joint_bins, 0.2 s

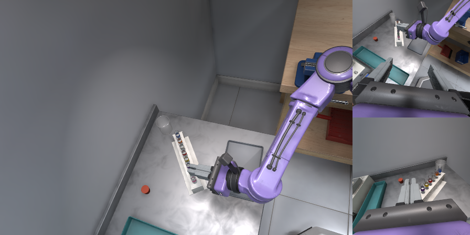R joints 91 41 65 113 -21 84 86, 616 -134 158, 95 -3 -31, -5 -100 -3, 5. L joints 159 43 25 133 -14 -18 136, 435 72 261, 30 -68 -67, -92 -38 -2, 94. Torso joints 768. Camera 440 69 884, 34 -42 -84, -92 -34 -20

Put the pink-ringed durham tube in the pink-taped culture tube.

124 123 125 122 117 131 132 14 128 128 128 128 128 128 128 255 128
